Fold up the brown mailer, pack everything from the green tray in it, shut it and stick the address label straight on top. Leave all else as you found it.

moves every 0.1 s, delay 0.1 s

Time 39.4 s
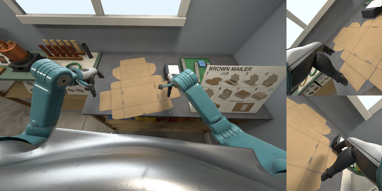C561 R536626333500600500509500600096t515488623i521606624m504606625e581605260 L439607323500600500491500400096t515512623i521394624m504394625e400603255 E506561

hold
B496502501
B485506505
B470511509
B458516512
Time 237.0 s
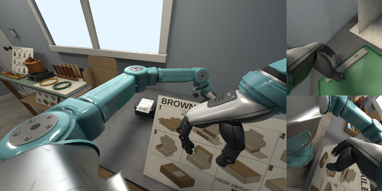C536 R530557276512596474422526557040t515520625i521574626m504575625e589535230 L583597342500600500406500533078t515500624i521407625m504406625e490548343 E551535

hold
L499506500t500496500i500503500m500503500
L499511499t500491500i500509500m500508500
L499514500t500487500i500512500m500512500
L499514500t500488500i500512500m500512500
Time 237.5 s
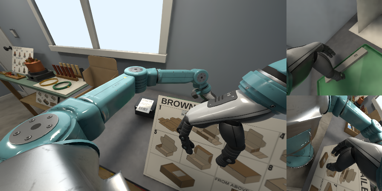C536 R530557276512596474422526557040t515520625i521574626m504575625e589535230 L582600342500600500406500533067t515494624i521413625m504412625e490549343 E551535

L499514500t500489500i500512500m500512500
L499514500t500490500i500511500m500512500
L499514500t500492500i500505500m500505500
L499512500t500498500i500504500m500504500
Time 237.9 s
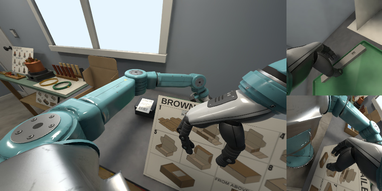C536 R530557276512596474422526557040t515520625i521574626m504575625e589535230 L582606342500600500406500533039t515481624i521427625m504427626e490553343 E551535

L496508501t500497500e496500502
L493504502i500503499m500503499
L491502504t500491498i500507499m500504499
L492501503t501489498i500508499m500504499
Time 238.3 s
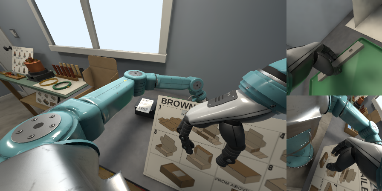C536 R530557276512596474422526557040t515520625i521574626m504575625e589535230 L580609343500600500406500533032t515477624i521430625m504430625e487553344 E551535

L497503501t500501501i500498501m500499501
L501505499t500505501
L502506499t499507501i500494500
L501505500t500503500i500498500m500499500
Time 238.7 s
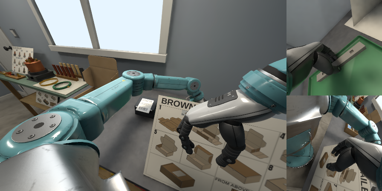C536 R530557276512596474422526557040t515520625i521574626m504575625e589535230 L579610343500600500406500533030t515475624i521430626m504430626e487553344 E551535

L500504500t500501500
hold
hold
Lm500497501
hold
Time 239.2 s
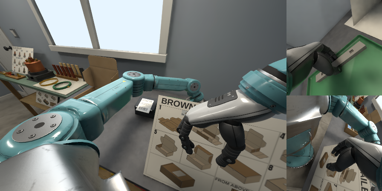C536 R530557276512596474422526557040t515520625i521574626m504575625e589535230 L579611343501600500406501533032t515477624i521429625m504431625e487554344 E551535

Lt500495500i500505500m500504501
hold
Lt500495500i500505500m500504500
Lt500496500i500505500m500506500
Lt500501500i500505500m500503500
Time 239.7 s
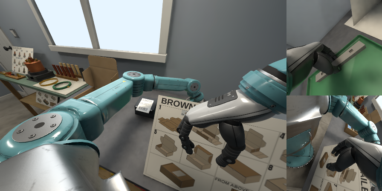C536 R530557276512596474422526557040t515520625i521574626m504575625e589535230 L579611343501600500406501533023t515473625i521435626m504435626e487554344 E551535

Lt500501500i500506500m500501500
Lt501485496i500508497m500504498
Lt503470490i499515494m500508496
Lt505460482i499522490m501512494
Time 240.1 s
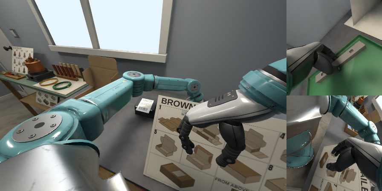C536 R530557276512596474422526557040t515520625i521574626m504575625e589535230 L579611343500600500406500533020t515472624i521438625m504437625e487554344 E551535

Lt504462483
Li499523490m501513495
L500501500500500500500
Lt504463483
L500498500
L500484500
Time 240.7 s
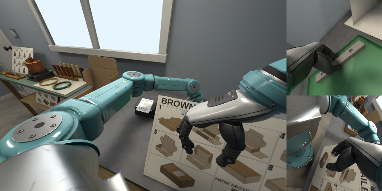C536 R530557276512596474422526557040t515520625i521574626m504575625e589535230 L579611343500600500406500533019t515471624i521438625m505437625e487554344 E551535

L500466500
L500453500
L498451501500499500500e498474501
L491462503500498500500
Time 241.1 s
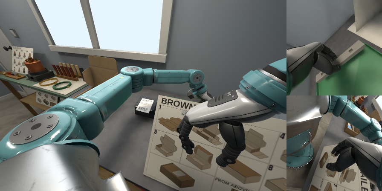C536 R530557276512596474422526557040t515520625i521574626m504575625e589535230 L579594343500600500405500533019t515471624i521438625m505437625e486546345 E551535

L480476507500497500500
L466490513500494500500
L455496517500492500500
L448499519500491501500
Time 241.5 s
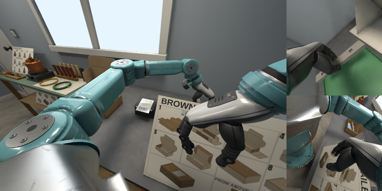C536 R530557276512596474422526557040t515520625i521574626m504575625e589535230 L566588348501600500403501525019t515471624i521438625m505437625e472543349 E551535

L446499520500491501500e447499506
L446499520500491500500e447499502
L446500519499491500500e448501498
L446499519499491500500e449503494
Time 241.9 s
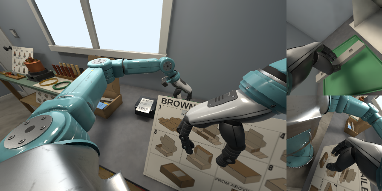C536 R530557276512596474422526557040t515520625i521574626m504575625e589535230 L543587356501600500401501512019t515471624i521438625m505437625e448542350 E551535

L445500517500491501500e450503490
L444500512500491501500
L444500507500491501500
L444501500500491501500
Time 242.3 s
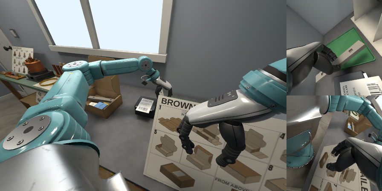C536 R530557276512596474422526557040t515520625i521574626m504575625e589535230 L519587361500600501400500498019t515471624i521438625m505437625e426545344 E551535

L444501494500492500500
L444501488499492500500
L444501485499492501500
L445502483500492501500e457512458
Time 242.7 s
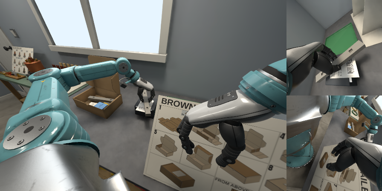C536 R530557276512596474422526557040t515520625i521574626m504575625e589535230 L496588357501600501401501486019t515471624i521438625m505437625e405548330 E551535

L445502483500492501500
L445502484499492500500
L445502486499491501500
L445501494499488501500e475511447
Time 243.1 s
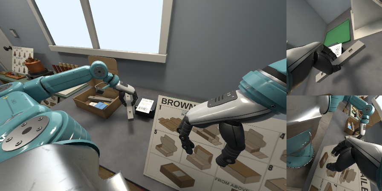C536 R530557276512596474422526557040t515520625i521574626m504575625e589535230 L473589350500600501404501474019t515471624i521438625m505437625e389553308 E551535

L444501504499483500500e482511451
L446500516500478500500e488507460
L449500525500475501500e492501472
L451500530500474501500e497498484
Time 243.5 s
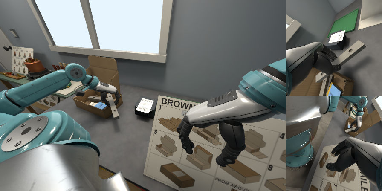C536 R530557276512596474422526557040t515520625i521574626m504575625e589535230 L450589356500600501416501446019t515471624i521438625m505437625e384557291 E551535

L452500533500473500500e497498487
L452499533500472500500e498495493
L453499532500472500500e499494498
L458499529500475501500e500496502
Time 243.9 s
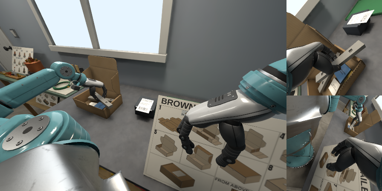C536 R530557276512596474422526557040t515520625i521574626m504575625e589535230 L430589369501600500443500418019t515471624i521438625m505437625e383555287 E551535

L465500524500480501500e500497502
L480499515501488500500e500496502
L493499506e500498501
hold
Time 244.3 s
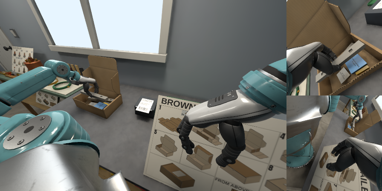C536 R530557276512596474422526557040t515520625i521574626m504575625e589535230 L420589375501600500460501408019t515471624i521438625m505437625e383554288 E551535

L501500500500500501500
hold
L500500500
L502503505500499500500
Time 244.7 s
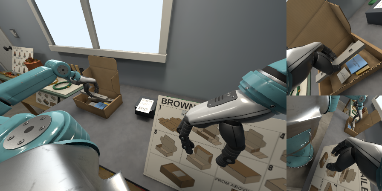C536 R530557276512596474422526557040t515520625i521574626m504575625e589535230 L420589375500600500460500408019t515471624i521438625m505437625e383554288 E551535

L507507514501498501500
L510512521501496501500t505463483
L512515525501496501500
L510517521501497501500
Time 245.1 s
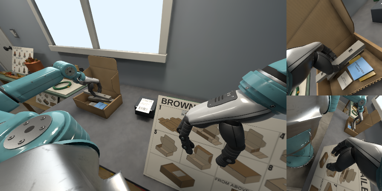C536 R530557276512596474422526557040t515520625i521574626m504575625e589535230 L424593383499600501464501407019t515471624i521438625m505437625e384553295 E551535

L506521513
L502522506e502505505
L501519502e501507501
L501512500
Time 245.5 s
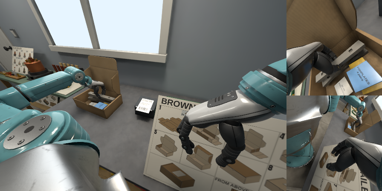C536 R530557276512596474422526557040t515520625i521574626m504575625e589535230 L425602387498600501465501406019t516471624i521438625m505437625e386554299 E551535

L500505500
hold
hold
L500500500500500500500
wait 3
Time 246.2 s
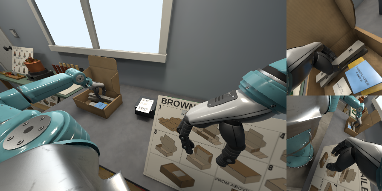C536 R530557276512596474422526557040t515520625i521574626m504575625e589535230 L425602387499600502465502406019t516471624i522438625m504437625e386554299 E551535

L500501500t505468487i499520492m500511495
Lt502486496i499509497m500505498
Lt500501500i500499500m500499500
hold
Lt500501500i500498500m500498500
Lt500501500i500498500m500498500
Lt500504500i500496500m500496500
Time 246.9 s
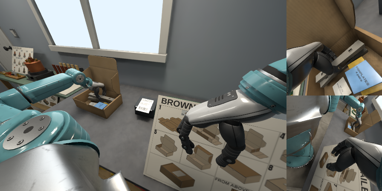C536 R530557276512596474422526557040t515520625i521574626m504575625e589535230 L425603387498600502465501406024t515474624i521435625m504434626e386554299 E551535

Lt500505500i500495500m500495500
Lt500503500m500497500
Li500498500
L500499500t500499500
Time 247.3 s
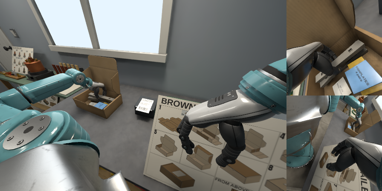C536 R530557276512596474422526557040t515520625i521574626m504575625e589535230 L425603387498600502465501406032t515477624i521430625m504430626e386554299 E551535

L500488500
L500474499
L499467494499499500500
L497468487e497496492
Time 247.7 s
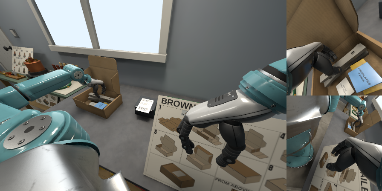C536 R530557276512596474422526557040t515520625i521574626m504575625e589535230 L425594386498600502466501406031t515476624i521430625m504430626e385552298 E551535

L494474475499498500500e494499480
L492479463499497499500e492500468
L496483458499500499500e492501463
L504485460500504499500e495502468
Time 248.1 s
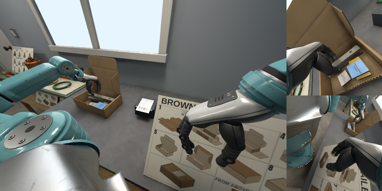C536 R530557276512596474422526557040t515520625i521574626m504575625e589535230 L423584372499600501468501405031t515476624i521430625m504430626e382552287 E551535

L518489467500511499500e498503481
L532491474500517498500e499504493
L543493479500522498500e501505507
L549494482501526498500
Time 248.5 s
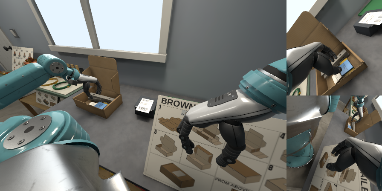C536 R530557276512596474422526557040t515520625i521574626m504575625e589535230 L435580361501600502448502414031t515476624i521430625m504430626e382554283 E551535

L552495483501527498500
L553495484501527498500
L552495484501527498500e507502532
L551495484502527497500e510502534
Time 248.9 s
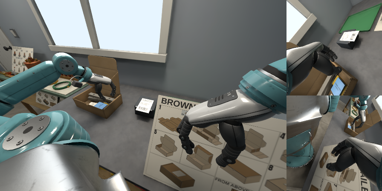C536 R530557276512596474422526557040t515520625i521574626m504575625e589535230 L456578354504600503419505441031t515476624i521430625m504430626e384554294 E551535

L547495485502525497500e511499533
L541495487501521498500e512497532
L526497491500514499500e509498522
hold
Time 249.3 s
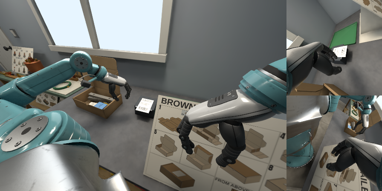C536 R529557276512596474422526557040t515520625i521574626m504575625e589534230 L473576348507600503406508468031t515476624i521430625m504430626e388553306 E551535

hold
hold
hold
B499502501
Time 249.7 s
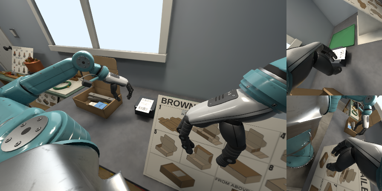C536 R529557276512596474422526557040t515520625i521574626m504575625e589534230 L473575348508600503405508469031t515476624i521430625m504430626e388553306 E551535

B495508505
B489519511
B482530518
B477539524
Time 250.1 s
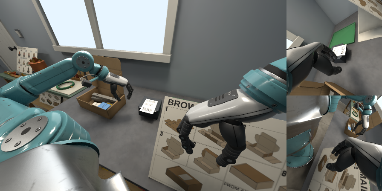C536 R529557276512596474422525557040t515520625i521574626m504575625e588534230 L473575348508600503405508468031t515476624i521430625m504430626e388553306 E551535

B472546528
L500500500 B469551530
B468553531
B468552531
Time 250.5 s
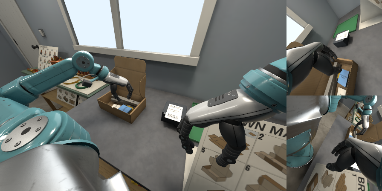C536 R529557276512596474422526557040t515520625i521574626m504575625e589534230 L473575348508600503406508468031t515476624i521430625m504430626e388553306 E551535

B470549530
B473544527
B478537523
B483528517
